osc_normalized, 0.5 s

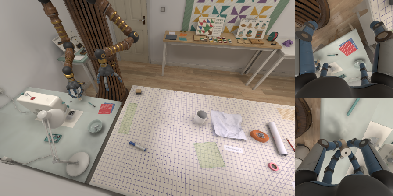R 549 19 881, 29 8 -95, 84 -50 21, 29, tips 0 -23 179, 25 0 179, -1 26 179, -24 0 179. L 439 393 1054, 1 -1 -100, -25 97 -1, 195, tips 0 110 179, 110 0 179, 0 -110 179, -110 0 179. Base. Camera 1199 975 1811, -63 -17 -76, -23 97 -4

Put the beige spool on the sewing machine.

[0.135, -0.063, 0.636, 0.000, 0.000, 0.000, 0.85, 0.000, 0.020, -0.017, -0.036, 0.001, -0.018, 0.001, -0.035, -0.023, 0.038, 0.002, -0.018, 0.000, 0.000, 0.000, 0.000, 0.000, 0.000, -1.00, 0.000, 0.000, 0.000, 0.000, 0.000, 0.000, 0.000, 0.000, 0.000, 0.000, 0.000, 0.000, 0.000, 0.000, 0.000]
